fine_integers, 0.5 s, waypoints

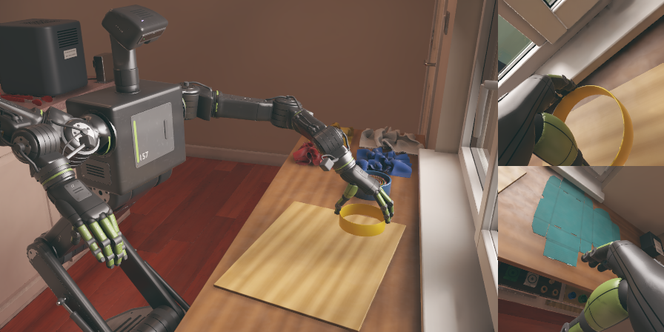R 301 -411 235, 0 0 -100, 100 0 0, 96, tips 15 -12 123, 21 106 124, 4 106 125, -13 107 122, -28 104 102. L 631 196 104, 2 0 -100, -99 -16 -2, 96, tips 15 20 118, 22 -112 120, 4 -112 122, -13 -108 121, -28 -104 102. Base. Camera 949 -957 728, -46 80 -38, 87 50 -1
30075,-41140,23536,-22193,-22198,-4,9600,1494,-1202,12307,2112,10563,12425,394,10631,12533,-1255,10667,12163,-2815,10435,10224,63081,19605,10438,-23840,20324,-251,9600,1455,1971,11836,2152,-11240,12031,427,-11228,12200,-1252,-10828,12123,-2807,-10439,10211,0,0,0

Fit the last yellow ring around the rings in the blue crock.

30099,-41217,23510,-22206,-22206,-6,9600,1492,-1200,12307,2113,10562,12425,393,10631,12533,-1256,10665,12164,-2816,10434,10224,60058,31993,10343,-24979,18963,-196,9600,1325,1307,12033,2097,-10582,12257,384,-10740,12293,-1252,-10646,12180,-2808,-10435,10214,-6,1,0
